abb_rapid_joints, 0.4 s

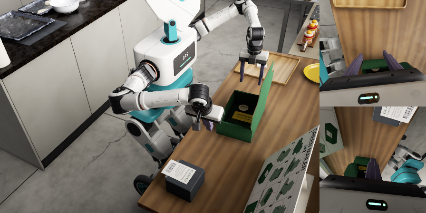R joints 132 61 -115 80 -48 100 -73, 448 -332 1021, -4 42 -91, -100 -9 0, 0. L joints 124 37 -111 104 -64 85 -20, 432 162 927, 1 0 -100, 99 16 0, 79. Torso joints 240. Base. Camera 833 -1143 1869, -47 61 -63, 83 55 -8
T_ROB_R: MoveAbsJ [131.9,61.5,-114.8,80.0,-48.3,99.6,-73.2], vmax, fine, tool0;
T_ROB_R: g_MoveTo 0.0;
T_ROB_L: MoveAbsJ [124.1,37.4,-111.1,104.0,-64.1,84.5,-20.3], vmax, fine, tool0;
T_ROB_L: g_MoveTo 78.6;
Set_torso [240.3];
Set_base [0.0,0.0,0.0];

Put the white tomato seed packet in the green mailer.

T_ROB_R: MoveAbsJ [131.9,61.4,-114.8,80.0,-48.4,99.6,-73.2], vmax, fine, tool0;
T_ROB_L: MoveAbsJ [126.8,52.2,-115.1,109.2,-67.9,88.1,-25.8], vmax, fine, tool0;
